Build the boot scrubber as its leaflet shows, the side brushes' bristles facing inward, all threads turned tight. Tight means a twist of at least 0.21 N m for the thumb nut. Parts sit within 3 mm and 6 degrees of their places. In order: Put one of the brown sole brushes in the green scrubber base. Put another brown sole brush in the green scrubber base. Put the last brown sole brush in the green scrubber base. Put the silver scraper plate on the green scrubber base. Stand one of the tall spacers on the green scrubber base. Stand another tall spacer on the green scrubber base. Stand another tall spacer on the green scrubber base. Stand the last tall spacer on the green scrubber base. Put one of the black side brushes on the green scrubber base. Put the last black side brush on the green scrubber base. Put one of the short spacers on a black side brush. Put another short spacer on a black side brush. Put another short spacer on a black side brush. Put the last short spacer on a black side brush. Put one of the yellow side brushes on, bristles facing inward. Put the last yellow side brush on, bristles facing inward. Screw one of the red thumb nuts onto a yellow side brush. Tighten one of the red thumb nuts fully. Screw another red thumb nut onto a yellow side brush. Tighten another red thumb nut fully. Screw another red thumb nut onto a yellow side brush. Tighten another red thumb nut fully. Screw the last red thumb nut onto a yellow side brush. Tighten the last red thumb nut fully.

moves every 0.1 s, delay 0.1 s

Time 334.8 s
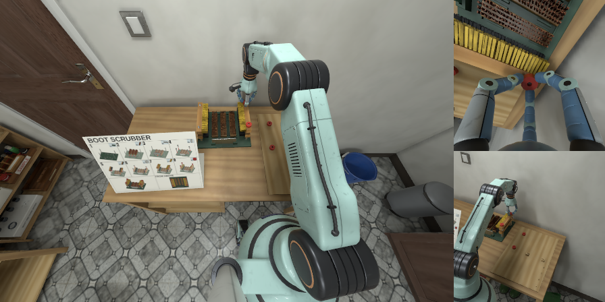C563 R528653400500600500517500598024t500480646i518509646m483511646e541563319 E500562

R501499500500555501500
R501499500500555500500
R500499500500555500500i481496491m511488493
R500499500500556500500
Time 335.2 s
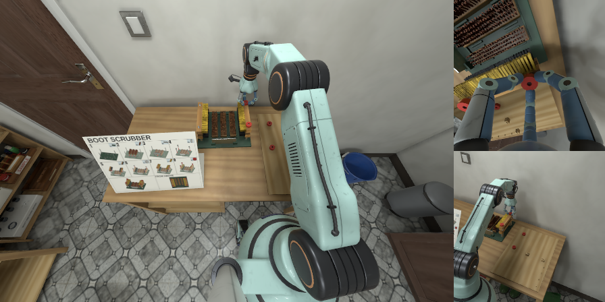C563 R528654400500600500585501553024t500480646i519507646m484512645e541563319 E500562

R501499500500543500500
R501499500500521500500t500512494i480499492m509485493
hold
Ri479501492m507483493
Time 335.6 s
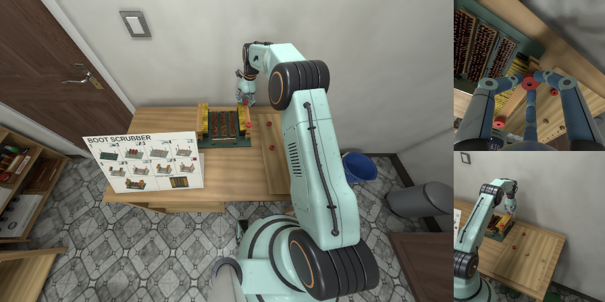C563 R528654400499600500600501507024t500480646i519506646m485513645e541563319 E500562

hold
Rt500506498i490498497m505493497
Rt500501500i500499500m501500500
Rt500498500i502501500m498502500
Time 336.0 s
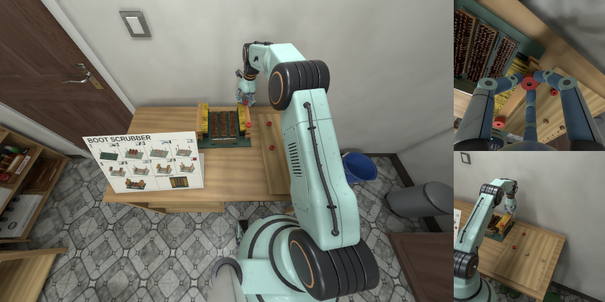C563 R528653400500600500600500507025t500479646i520505646m485513646e541563319 E500562

R500499500500501500500t500496500i503503500m496502500
Rt500496499i503503499
hold
Ri502504500m497500500
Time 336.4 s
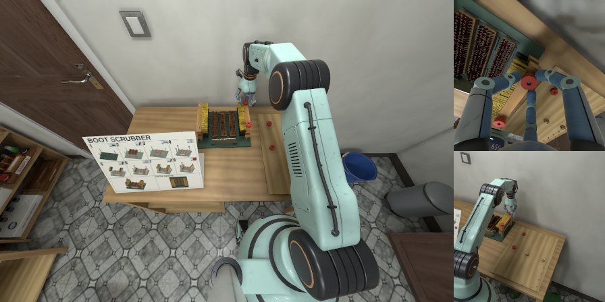C563 R528653400500600500600500506033t500475646i523508646m482515646e541562319 E500562

Ri501504501m496499501
R500500500500489500500t500499501i500504501
R500500500500470499500m497499501
R500500500500457499500i500502500
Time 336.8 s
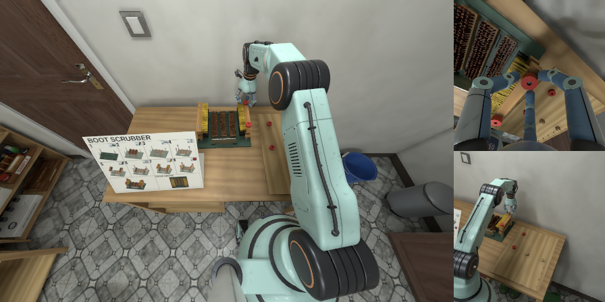C563 R528653400500600500598500519037t500473646i524512647m478514646e541562319 E500562

R500500500500452500500i500501500
R500500500500452500500
R500500500500452500500
R500500500500451500500
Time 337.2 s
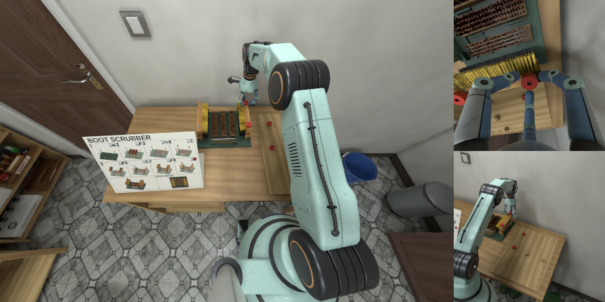C563 R528653400500600500561500579038t500473647i524513647m477514647e541562319 E500562

R500501500500453500500
R500500500500453500500
R500500500500451500500
R500500500500462499500t500506500i495498500m504497500
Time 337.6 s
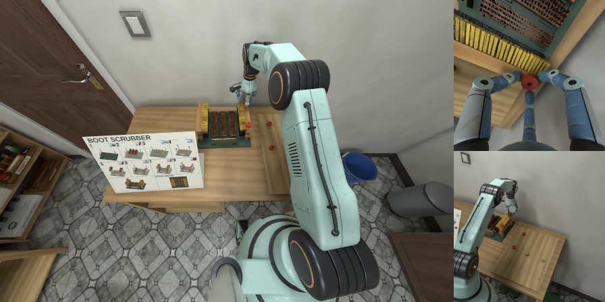C563 R528653400500600500492500600038t500473647i524513647m477514647e541562319 E500562

R500500500500483499500
R500500500500496500500t500506500i495498500m505497500
Rt500506500i495497500m505497500
Rt500501500i495497500m505497500
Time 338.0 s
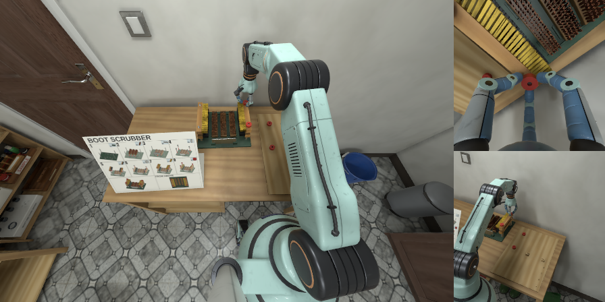C563 R528653400500600500468500595027t500479647i519511647m481511647e541562319 E500562

Rt500503498i497498498m503498498
Rt500508496i491494495m509495495
Rt500514494i485491492m515492492
R500500500500511500500t500514494i483490491m517491491
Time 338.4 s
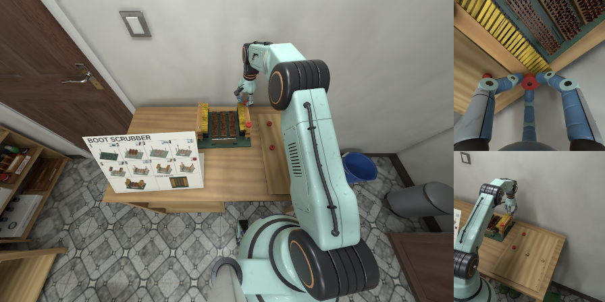C563 R528653400500600500468500595024t500480647i518510647m483510647e541562318 E500562

R500500500500529500500
R500499501500541500500i483491491m515489491
R500499501500545501500i481494491m512487492
R499499501500546501500i479498491m510485493
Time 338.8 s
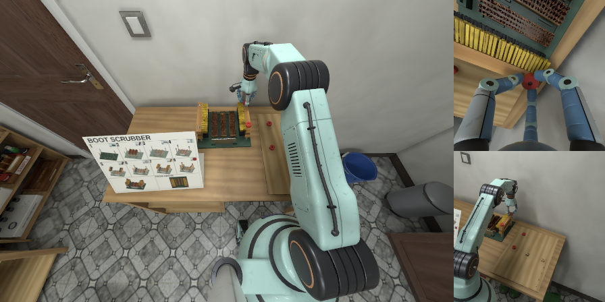C563 R528654400500600499514501599024t500480647i521505646m487514646e541563319 E500562

R500499500500546500500i478501491m508482492
R500499500501547500500i478505492m507478492
R501499501501547500500i478507492m507477491
R502499500500536500500t500514493i480506493m506476491
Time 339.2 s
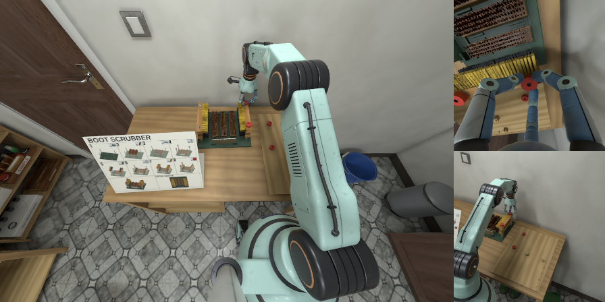C563 R527653400500600500574500567023t500481647i518503645m488517646e541562318 E500562

R502500499500518500500t501514494i481508494m506475491
hold
hold
R501500497499525500500
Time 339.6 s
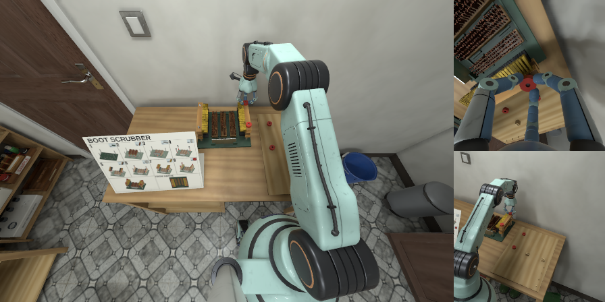C563 R527653400500600501588500547022t500480647i515507645m489517645e541563318 E500562

R501500497499545500500
R501499497500533500500t501515493i486501495
R500499498500513500500t501516493i488497495m503476493
Rt501517492i492492495
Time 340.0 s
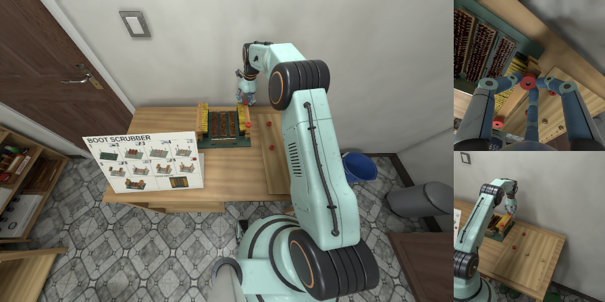C563 R528653400500600500600500506023t500478648i511515645m490515645e541563319 E500562

hold
Rt501513494i494493496m504485495
Rt500505498i498498499m501496499
Rt500499500i500501500m499501500
Rt500497500i502502500m497501500
Rt500495500i504503500m495501500
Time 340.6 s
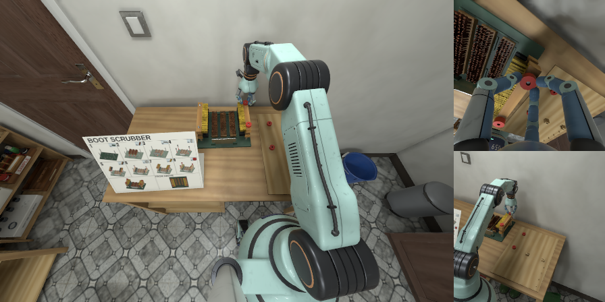C563 R528653400500600500600500505025t500477648i513515645m491517645e541563319 E500562

Rt500490499i513504501m486504501
Rt500493499i513501501m482502501
Rm486499501
Ri505499501m494497501
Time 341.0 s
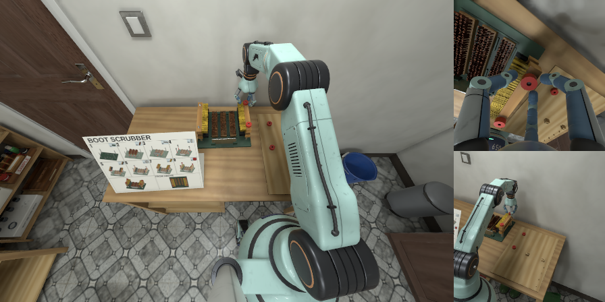C563 R528653400500600500600500505044t500468647i523518646m478520646e541563319 E500562

Ri502499500
Ri501499500
hold
Rt500501500m500499500
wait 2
R500488499500499500500
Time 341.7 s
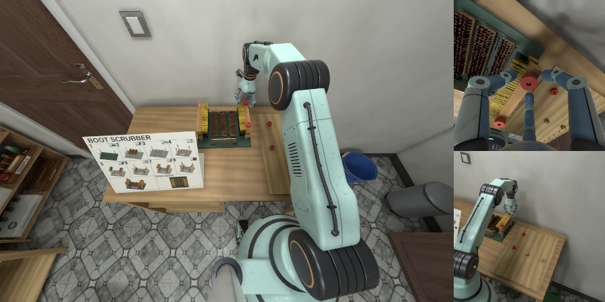C563 R528653400500600500600500505048t500468647i527516646m472516647e541563319 E500562

R502477497500495500500
R507481489500479500500t500504499i495497499m505497499
R513491480500463500500t500503500i498498500m503498500
R516497476500455500500t500505499i494496498m506497498
